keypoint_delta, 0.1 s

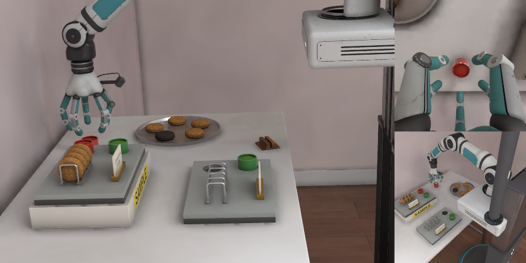R -327 541 1710, 0 100 0, -85 0 -53, 83, tips 0 -49 147, 47 -15 147, 29 40 147, -29 40 147, -47 -16 146. Base. Camera 617, -2 32 95, 100 6 0

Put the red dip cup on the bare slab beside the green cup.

R497517498484500491516500511t500511500i489503500m493491500r507491500l510504500 B500500500
